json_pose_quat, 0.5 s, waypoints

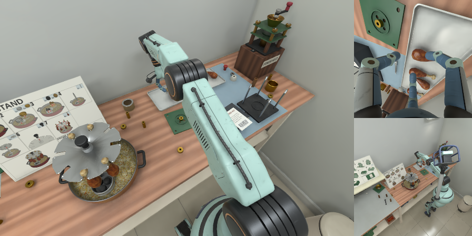R 605 -147 90, -29 -22 -93, 93 -31 -22, 62, tips 0 -39 147, 34 19 146, -34 19 147. Base. Head -32 52. Camera 36 170 670, 52 -33 -79, -53 -85 0
{"arm": {"position": [0.605, -0.147, 0.090], "rotation": [0.000, -0.787, -0.589, 0.186], "gripper": 0.062, "thumb": [0.000, -0.039, 0.147], "index": [0.034, 0.019, 0.146], "middle": [-0.034, 0.019, 0.147]}, "base": [0.000, 0.000, 0.000], "head": [-0.558, 0.907]}

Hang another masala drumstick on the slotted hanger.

{"arm": {"position": [0.618, -0.249, 0.075], "rotation": [-0.041, -0.648, -0.740, 0.174], "gripper": 0.061}}
